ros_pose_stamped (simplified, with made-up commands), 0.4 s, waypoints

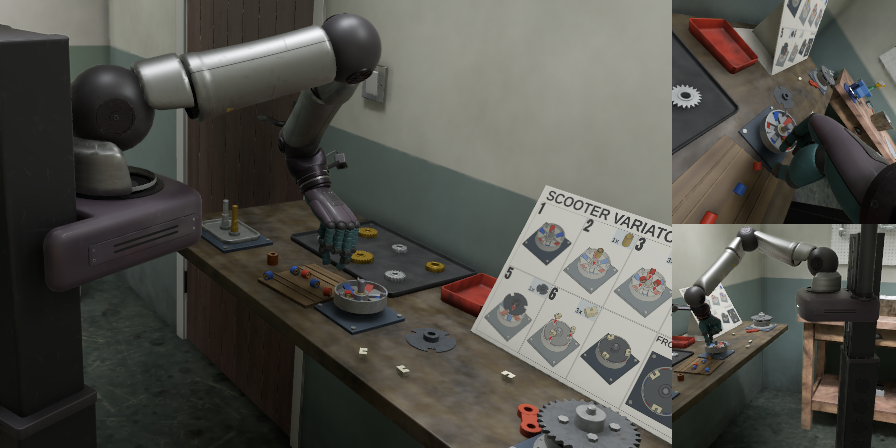R 513 -74 84, -11 1 -99, -11 -99 0, 9, tips 15 30 124, 15 63 125, 6 44 74, -10 41 66, -21 39 60. Base. Camera -610 -820 624, 79 52 -33, 57 -82 7
pose: {position: {x: 0.5131, y: -0.0736, z: 0.0843}, orientation: {x: -0.997, y: 0.053, z: 0.056, w: 0.003}}
gripper: {position: 0.0086}
thumb: {thumb_x: 0.0152, thumb_y: 0.0298, thumb_z: 0.1241}
index: {index_x: 0.0151, index_y: 0.0632, index_z: 0.1254}
middle: {middle_x: 0.0065, middle_y: 0.0437, middle_z: 0.0738}
ring: {ring_x: -0.0099, ring_y: 0.0405, ring_z: 0.0660}
little: {little_x: -0.0213, little_y: 0.0389, little_z: 0.0597}
base: {forward: 0.0000, left: 0.0000, turn_left: 0.000}

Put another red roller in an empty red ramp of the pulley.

pose: {position: {x: 0.5250, y: -0.0509, z: 0.0671}, orientation: {x: -0.984, y: -0.127, z: 0.122, w: -0.017}}
gripper: {position: 0.0087}
thumb: {thumb_x: 0.0153, thumb_y: 0.0297, thumb_z: 0.1241}
index: {index_x: 0.0147, index_y: 0.0625, index_z: 0.1254}
middle: {middle_x: 0.0065, middle_y: 0.0441, middle_z: 0.0735}
little: {little_x: -0.0211, little_y: 0.0390, little_z: 0.0599}
